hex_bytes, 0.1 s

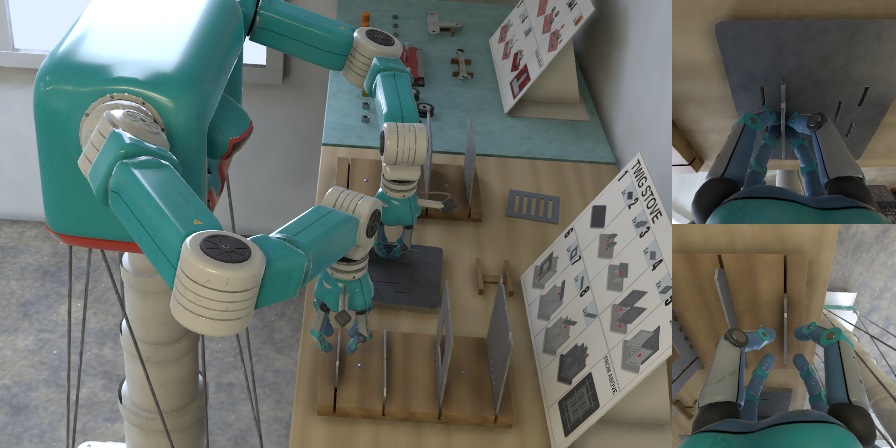R 57 948 1139, -1 100 1, -68 -1 74, 33, tips 0 -22 123, 24 0 123, 0 24 123, -24 0 123. L 146 988 1426, -2 100 3, 61 3 -79, 6, tips 0 9 123, 10 0 124, 0 -10 124, -9 0 123. Base. Camera 1021, 3 55 84, 100 -5 0

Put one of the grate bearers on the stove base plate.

8007FC87A800800800D00800812801800800800800800800800800800800800800800800800E2D80082F80082F8007FF8007D08007D18007FF800800800
